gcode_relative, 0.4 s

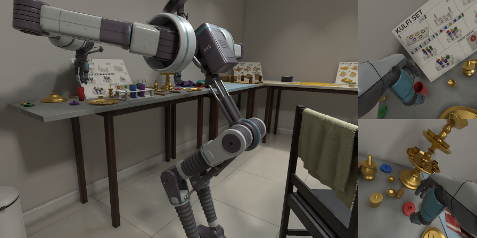R 722 -692 892, 1 -1 -100, 83 -56 2, 60, tips 21 18 153, 34 98 154, 9 98 155. L 779 194 946, 0 1 -100, -99 11 1, 57, tips 21 -19 153, 34 -97 154, 9 -97 154. Base. Camera -550 932 1047, 60 -77 -24, -79 -61 0

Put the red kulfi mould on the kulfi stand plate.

T1 G91 G1 X0.0 Y0.0 Z0.0 A0.0 B0.0 C0.0 S60.1
T2 G91 G1 X8.2 Y10.1 Z-0.8 A0.2 B-0.2 C-0.9 S57.1
